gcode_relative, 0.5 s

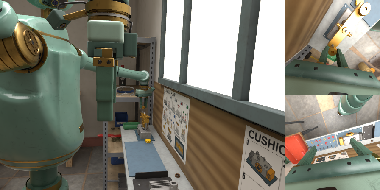R 276 -401 414, 0 0 -100, 0 100 0, 110. L 451 604 186, 0 0 -100, -89 -46 0, 26. Base. Camera 299 -715 480, 11 98 -16, 99 -10 3

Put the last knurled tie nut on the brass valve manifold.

T2 G91 G1 X0.2 Y0.1 Z-18.9 A0.0 B0.0 C0.0 S0.0
